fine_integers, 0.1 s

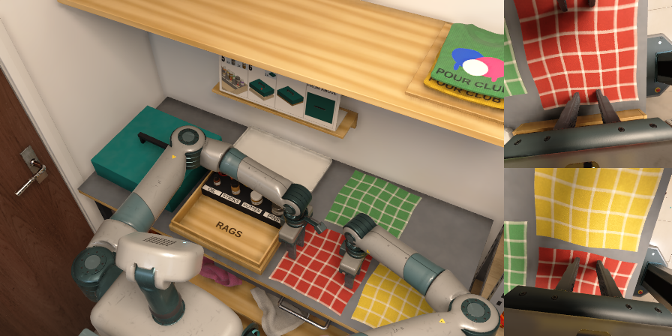R 516 -240 14, 0 0 -100, -100 1 0, 41. L 524 -50 14, 0 0 -100, -100 0 0, 40. Base. Camera -209 -431 1404, 52 37 -77, 51 -86 -7
51593,-24048,1438,-22139,22260,-65,4100,52409,-4962,1366,22177,-22201,35,4034,0,0,0

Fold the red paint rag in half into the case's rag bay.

51587,-24065,1041,-22141,22264,-59,4100,52406,-4979,991,22172,-22199,30,4036,-1,-8,-2
